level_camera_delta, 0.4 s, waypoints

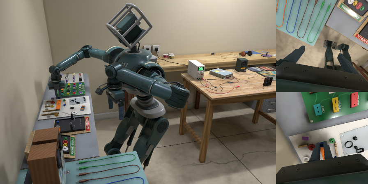R -589 712 1474, -1 100 0, 97 1 25, 12. L -105 523 923, 0 100 0, -49 0 87, 110. Base. Camera 755, 0 41 91, 100 0 0

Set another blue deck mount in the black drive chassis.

R575468370500500500497 L500500500 B500500500
